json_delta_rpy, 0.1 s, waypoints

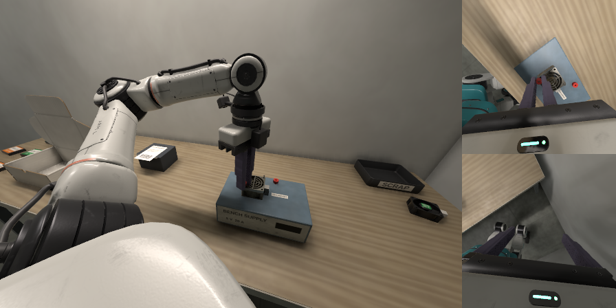R 396 -314 305, 0 0 -100, 0 -100 0, 128. L 335 313 127, 0 0 -100, 98 20 0, 15. Base. Head 54 30. Camera 122 74 400, 50 70 -50, 81 -58 0

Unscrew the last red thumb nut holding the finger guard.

{"right": {"position": {"x": 0.3, "y": -0.1, "z": -0.1}}, "left": {"position": {"x": -0.3, "y": 0.4, "z": -0.2}, "rotation": {"roll": 0.0, "pitch": 0.0, "yaw": 14.0}, "grip": 0.00}, "base": {"forward": 0.3, "left": -0.1, "turn_left": 0.0}, "head": {"pan": -0.2, "tilt": 0.0}}
